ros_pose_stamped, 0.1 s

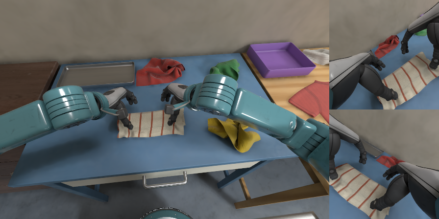R 471 -47 850, 0 31 -95, 100 8 2, 80, tips 15 -1 124, 22 94 125, 4 94 125. L 470 71 849, 0 -31 -95, -100 9 -3, 80, tips 15 1 125, 21 -94 125, 4 -94 125. Base. Head -6 54. Camera 178 -7 1262, 58 -6 -81, -10 -99 0
right_pose: {position: {x: 0.4707, y: -0.0465, z: 0.8505}, orientation: {x: -0.668, y: -0.727, z: -0.115, w: 0.107}}
right_gripper: {position: 0.0800}
right_thumb: {thumb_x: 0.0153, thumb_y: -0.0010, thumb_z: 0.1242}
right_index: {index_x: 0.0216, index_y: 0.0940, index_z: 0.1251}
right_middle: {middle_x: 0.0042, middle_y: 0.0940, middle_z: 0.1253}
left_pose: {position: {x: 0.4700, y: 0.0708, z: 0.8495}, orientation: {x: 0.666, y: -0.729, z: 0.115, w: 0.107}}
left_gripper: {position: 0.0800}
left_thumb: {thumb_x: 0.0148, thumb_y: 0.0009, thumb_z: 0.1246}
left_index: {index_x: 0.0214, index_y: -0.0939, index_z: 0.1253}
left_middle: {middle_x: 0.0037, middle_y: -0.0942, middle_z: 0.1253}
base: {forward: 0.0000, left: 0.0000, turn_left: 0.000}
head: {pan: -0.100, tilt: 0.948}

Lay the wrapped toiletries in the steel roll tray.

right_pose: {position: {x: 0.4714, y: -0.0455, z: 0.8439}, orientation: {x: -0.670, y: -0.726, z: -0.115, w: 0.106}}
right_gripper: {position: 0.0796}
right_thumb: {thumb_x: 0.0153, thumb_y: -0.0009, thumb_z: 0.1242}
right_index: {index_x: 0.0216, index_y: 0.0942, index_z: 0.1251}
right_middle: {middle_x: 0.0042, middle_y: 0.0942, middle_z: 0.1253}
left_pose: {position: {x: 0.4711, y: 0.0696, z: 0.8436}, orientation: {x: 0.668, y: -0.728, z: 0.115, w: 0.106}}
left_thumb: {thumb_x: 0.0149, thumb_y: 0.0008, thumb_z: 0.1247}
left_index: {index_x: 0.0213, index_y: -0.0942, index_z: 0.1253}
left_middle: {middle_x: 0.0037, middle_y: -0.0944, middle_z: 0.1253}
base: {forward: 0.0001, left: 0.0001, turn_left: 0.000}
